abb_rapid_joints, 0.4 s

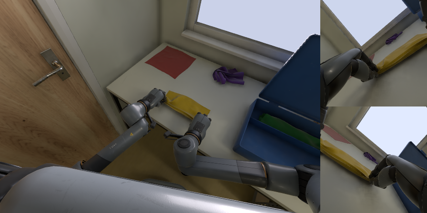R joints 29 42 -88 115 -33 -107 114, 445 -115 827, 49 -23 -84, 75 -37 54, 0, tips 15 40 124, 24 51 125, 6 54 125, -13 48 121. L joints -6 24 -35 111 -9 -24 27, 537 70 825, 48 -24 -84, -75 38 -54, 0, tips 15 -39 124, 24 -51 125, 6 -53 125, -13 -48 121. Torso joints 653. Base. Head 10 56. Camera 120 12 1396, 55 10 -83, 17 -99 0
T_ROB_R: MoveAbsJ [28.9,41.6,-88.0,115.3,-32.9,-106.6,114.4], vmax, fine, tool0;
T_ROB_R: g_MoveTo 0.0;
T_ROB_R: Set_thumb [14.7,40.1,123.5];
T_ROB_R: Set_index [23.8,50.7,124.9];
T_ROB_R: Set_middle [5.6,53.7,125.2];
T_ROB_R: Set_ring [-12.7,48.2,121.3];
T_ROB_L: MoveAbsJ [-5.9,24.5,-34.7,110.7,-9.0,-24.0,27.4], vmax, fine, tool0;
T_ROB_L: g_MoveTo 0.0;
T_ROB_L: Set_thumb [15.4,-38.7,124.2];
T_ROB_L: Set_index [23.8,-51.4,125.2];
T_ROB_L: Set_middle [5.6,-53.4,125.2];
T_ROB_L: Set_ring [-12.7,-48.3,120.8];
Set_torso [653.4];
Set_base [0.0,0.0,0.0];
Set_head [9.9,56.0];

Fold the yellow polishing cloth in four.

T_ROB_R: MoveAbsJ [26.9,40.8,-86.4,114.7,-35.4,-106.2,112.8], vmax, fine, tool0;
T_ROB_R: g_MoveTo 27.3;
T_ROB_R: Set_thumb [17.1,24.7,123.5];
T_ROB_R: Set_index [25.7,69.0,124.7];
T_ROB_R: Set_middle [5.6,67.6,124.6];
T_ROB_R: Set_ring [-14.8,67.1,121.3];
T_ROB_L: MoveAbsJ [-6.3,24.8,-34.7,111.4,-9.0,-24.1,27.5], vmax, fine, tool0;
T_ROB_L: g_MoveTo 27.4;
T_ROB_L: Set_thumb [16.5,-25.6,123.2];
T_ROB_L: Set_index [25.0,-68.2,124.2];
T_ROB_L: Set_middle [5.6,-68.5,124.4];
T_ROB_L: Set_ring [-14.8,-66.5,120.9];
